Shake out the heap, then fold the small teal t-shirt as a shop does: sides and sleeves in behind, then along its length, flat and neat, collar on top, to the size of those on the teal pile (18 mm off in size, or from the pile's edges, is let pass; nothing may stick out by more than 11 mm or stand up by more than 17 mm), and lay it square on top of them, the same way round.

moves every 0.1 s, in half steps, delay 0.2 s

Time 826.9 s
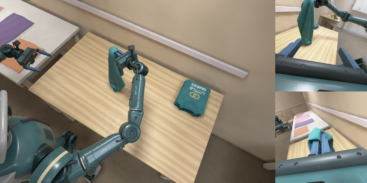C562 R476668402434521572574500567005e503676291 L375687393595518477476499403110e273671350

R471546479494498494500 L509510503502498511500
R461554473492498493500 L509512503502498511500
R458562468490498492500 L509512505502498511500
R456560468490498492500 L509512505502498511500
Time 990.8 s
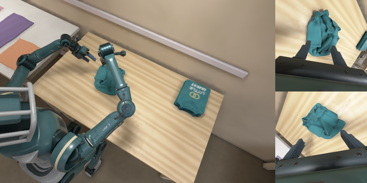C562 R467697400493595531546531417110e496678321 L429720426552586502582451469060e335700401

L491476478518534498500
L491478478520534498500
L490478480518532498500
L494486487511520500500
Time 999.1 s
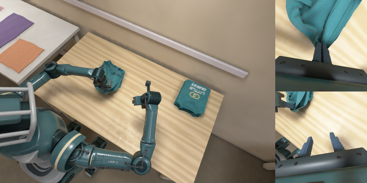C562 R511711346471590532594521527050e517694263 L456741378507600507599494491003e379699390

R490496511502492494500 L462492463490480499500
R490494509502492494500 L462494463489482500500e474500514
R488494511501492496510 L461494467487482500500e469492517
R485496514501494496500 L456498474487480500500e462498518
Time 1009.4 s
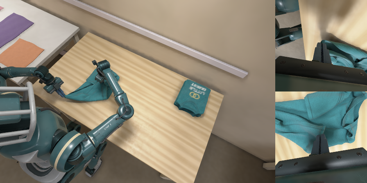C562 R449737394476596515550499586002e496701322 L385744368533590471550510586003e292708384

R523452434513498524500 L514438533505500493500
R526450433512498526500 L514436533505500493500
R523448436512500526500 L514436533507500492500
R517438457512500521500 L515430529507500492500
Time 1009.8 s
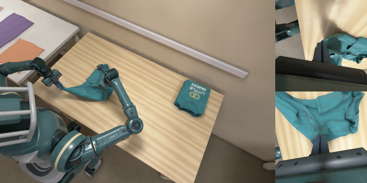C562 R455725378458587525550499586002e510704300 L388729376539589475550502587003e296704388

R510428478509500516500 L514422526506500494500
R508422490509502516500 L514418526506500494500
R507424492509502516500 L514418526506500494500
R507422492509502516500 L514416526505500493500
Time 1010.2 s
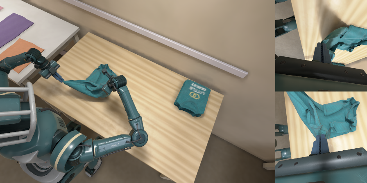C562 R458713370447579531551500586002e513703292 L390715382543588479550496586003e300700391

R507422492509502516500 L514418526505500493500
R509422493509502516500 L514418526506500494500
R510422491509502516500 L516416527506500494500
R510422491509502516500 L516418527506500494500e527444507
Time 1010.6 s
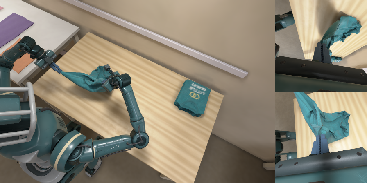C562 R460694369438569538552500585002e514699289 L394695388548586483550489586003e309692396

R507422492509502516500e503478497 L514418526506500494500e518438502
R507422492509500516500 L514418526506500494500e518436498
R508420490512502515500 L514418526505500493500e522440497
R508422490512502515500 L514418526506500494500e521442495
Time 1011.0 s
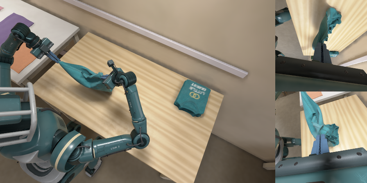C562 R462678367431559543554500584002e515694289 L397677394551585487549483585003e314680397

R509426493510502514500 L513422524506500494500e522444493
R506454496505500510500 L510450514
hold
L499500502
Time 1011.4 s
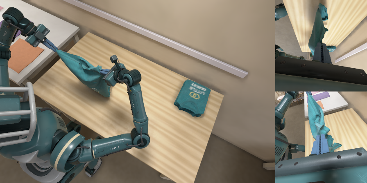C562 R464662365426548548555500584002e515691290 L400660399555583490549478584003e319669396

hold
L500500500501500498500
R500500500
R500498500 L500498500
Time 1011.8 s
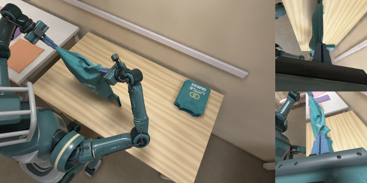C562 R464661365426547548554500584002e515691290 L400660399555583490549478584003e319669396

R500488500e500490500 L500488500e498488499
R500476500e501476498 L500474500e498474499
R500462500e501462498 L498462499e498460499
R500450500e500454500 L498452499e503454499
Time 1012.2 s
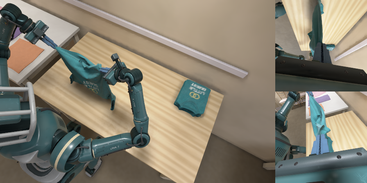C562 R464659365426547548554500584002e514688290 L400658399555583490549477584003e319666396

R500448500e499452504 L500448500e504452499
R500450500e499456502 L500450500e504452499
R500456500e500458500 L500456500e502456501
R500456500e500458500 L500456500e500458500
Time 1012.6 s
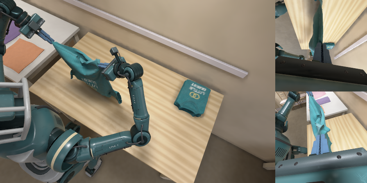C562 R464649365426547548554500584002e514678291 L400648399555583490549478584003e320656395

R500458500e501460498 L502458501e500458500
R500458500e501460498 L500458500e500458500
R500460500e501460498 L500460500e500458500
R500462500e501462498 L500460500e498460499
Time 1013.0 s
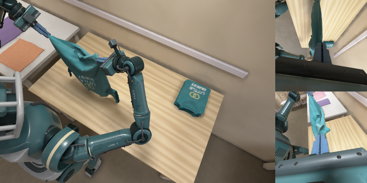C562 R464640365426547548554500584002e514669291 L400638399555583490549478584003e320647395

R500462500e501462498 L500462500e498460499
R500468500e502466494 L500468500e496466501
R500482500e503478492 L500482500e495478502
R500494500
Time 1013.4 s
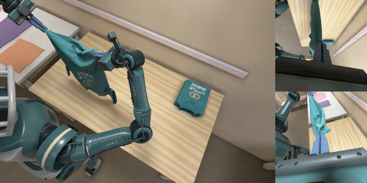C562 R464631365426547548554500584002e514661290 L400630399555583490549477584003e319639395

hold
hold
hold
hold
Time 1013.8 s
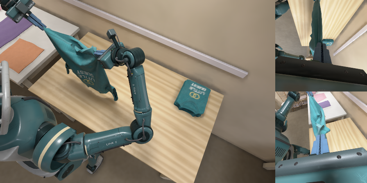C562 R464630365426547548554500584002e515660290 L400629399555583490549477584003e319638396

hold
hold
hold
hold
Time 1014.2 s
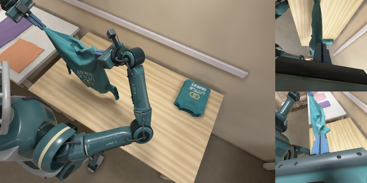C562 R464630365426547548554500584002e515660290 L400629399555583490549477584003e319638396

hold
hold
hold
hold
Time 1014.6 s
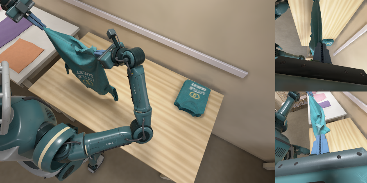C562 R464630365426547548554500584002e515660290 L400629399555583490549477584003e319638396

hold
hold
hold
hold
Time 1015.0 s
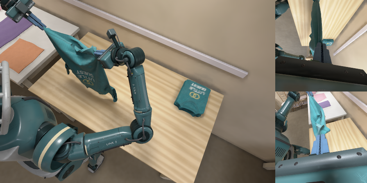C562 R464630365426547548554500584002e515660290 L400629399555583490549477584003e319638396

hold
hold
hold
hold
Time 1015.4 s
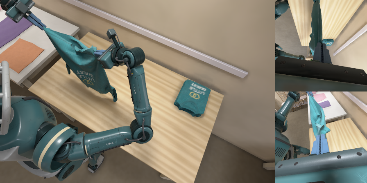C562 R464630365426547548554500584002e515660290 L400629399555583490549477584003e319638396

hold
hold
hold
hold
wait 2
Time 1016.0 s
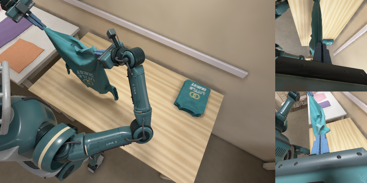C562 R464630365426547548554500584002e515660290 L400628399555583490549477584003e319638396

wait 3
R503486497 L497486501e498482493
R506472496 L493470502e496470488
R506466494 L491462501
R504466495502502501500 L493464502
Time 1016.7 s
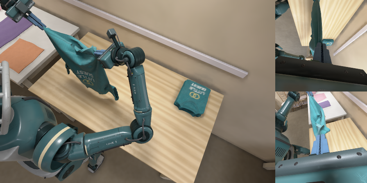C562 R464628365426547548554500584002e514658291 L399627399555583490549477584003e318635394

R506468496 L494466504e505472491
R506470496 L494468504e498468487
R503480497 L495480502
R503502503 L499502504502498501500
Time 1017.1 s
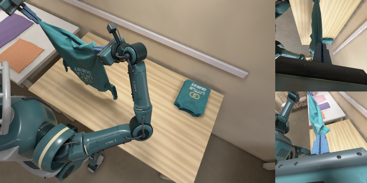C562 R466621364426546549555500583002e514654292 L398619400555583490549478584003e319629392

R510558519 L510558519
R517602531 L517602531
R514582526 L512582526498500499500
R504520506 L502518505
